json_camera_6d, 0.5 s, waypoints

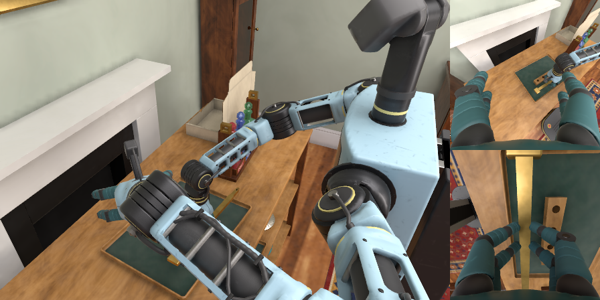R -81 248 1054, -3 82 58, -86 -31 40, 11, tips 19 -14 130, 19 13 131, -19 14 131, -19 -14 130. L -162 80 634, -35 5 93, 90 -25 35, 112, tips 19 66 131, 19 -66 131, -19 -66 131, -19 66 131. Base. Camera 937, 2 -82 -58
{"right": {"position": [-0.081, 0.248, 1.054], "rotation": [-0.511, 0.486, -0.709, -0.859, -0.314, 0.404], "gripper": 0.011, "thumb": [0.019, -0.014, 0.130], "index": [0.019, 0.013, 0.131], "middle": [-0.019, 0.014, 0.131], "ring": [-0.019, -0.014, 0.130]}, "left": {"position": [-0.162, 0.080, 0.634], "rotation": [-0.248, -0.968, -0.041, 0.903, -0.246, 0.353], "gripper": 0.112, "thumb": [0.019, 0.066, 0.131], "index": [0.019, -0.066, 0.131], "middle": [-0.019, -0.066, 0.131], "ring": [-0.019, 0.066, 0.131]}, "base": [0.000, 0.000, 0.000]}

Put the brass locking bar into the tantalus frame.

{"right": {"position": [-0.105, 0.053, 1.099], "rotation": [-0.391, 0.556, -0.734, -0.920, -0.253, 0.298], "gripper": 0.000, "thumb": [0.019, 0.009, 0.118], "index": [0.019, -0.021, 0.109], "middle": [-0.019, -0.021, 0.109], "ring": [-0.019, 0.020, 0.109]}, "left": {"position": [-0.161, 0.079, 0.635], "rotation": [-0.246, -0.969, -0.038, 0.905, -0.243, 0.349], "gripper": 0.112, "thumb": [0.019, 0.066, 0.131], "index": [0.019, -0.066, 0.131], "middle": [-0.019, -0.066, 0.131], "ring": [-0.019, 0.066, 0.131]}, "base": [0.000, 0.000, 0.000]}
